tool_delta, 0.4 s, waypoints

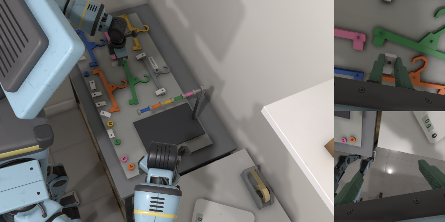R 50 992 335, -1 100 0, 77 1 -64, 110. L -121 1218 980, -1 100 0, 40 0 -92, 20. Base. Camera 2072, 7 86 51, 100 -8 0

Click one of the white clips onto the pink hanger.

R500500500 L519424501500500495480 B500500500
